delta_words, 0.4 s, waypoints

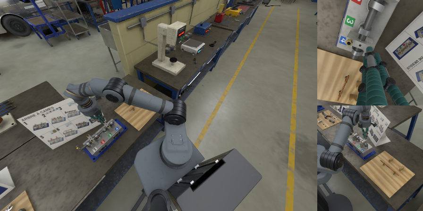R -409 684 355, 0 100 -1, -87 0 -48, 12. Base. Camera 854, 0 81 58, 100 0 0

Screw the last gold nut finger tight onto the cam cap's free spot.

R down 11 close 11 B500500500
